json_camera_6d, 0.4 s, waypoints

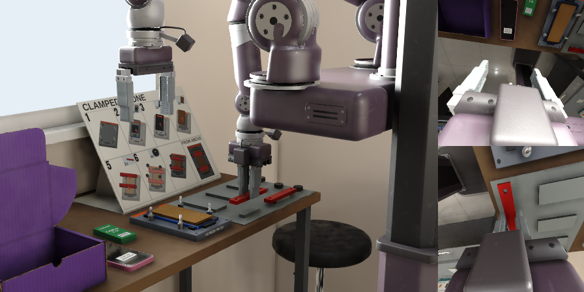R 73 111 1530, -1 97 22, -80 -14 58, 21. L -136 -65 1189, 0 98 22, 64 -16 75, 94. Base. Camera 497, 0 -98 -22
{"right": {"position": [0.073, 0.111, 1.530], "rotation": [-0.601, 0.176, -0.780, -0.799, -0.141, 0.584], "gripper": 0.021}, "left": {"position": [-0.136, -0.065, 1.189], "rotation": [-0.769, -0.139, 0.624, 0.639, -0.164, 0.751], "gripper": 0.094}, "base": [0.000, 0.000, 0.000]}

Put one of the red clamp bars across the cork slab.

{"right": {"position": [0.004, 0.090, 1.510], "rotation": [-0.601, 0.170, -0.781, -0.800, -0.134, 0.585], "gripper": 0.011}, "left": {"position": [-0.136, -0.065, 1.189], "rotation": [-0.769, -0.139, 0.624, 0.639, -0.164, 0.751], "gripper": 0.094}, "base": [0.000, 0.000, 0.000]}
